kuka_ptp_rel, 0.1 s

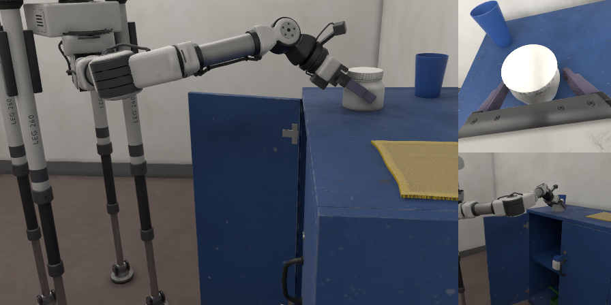R joints 19 96 -81 94 -109 49 31, 819 400 938, 49 65 -57, 80 -60 1, 110. Torso joints 487. Camera 1431 -447 1171, -75 57 -35, 61 79 -3

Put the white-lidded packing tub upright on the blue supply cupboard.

PTP_REL {A1 2.06, A2 0.72, A3 1.18, A4 2.43, A5 0.94, A6 0.88, A7 0.40}
